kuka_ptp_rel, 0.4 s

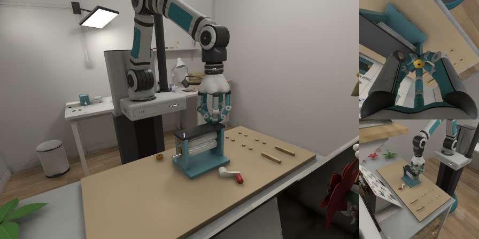R joints -10 15 107 0 58 -66, 551 82 163, 0 -1 -100, 25 97 0, 20, tips 0 -19 147, 17 -6 147, 9 15 147, -10 14 147, -17 -6 147. Torso joints 656. Base. Camera 1000 -302 373, -82 46 -34, 50 86 -6

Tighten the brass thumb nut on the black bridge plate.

PTP_REL {A1 0.16, A2 0.14, A3 -0.17, A4 0.34, A5 0.28, A6 44.26}
GRIP(5.3)
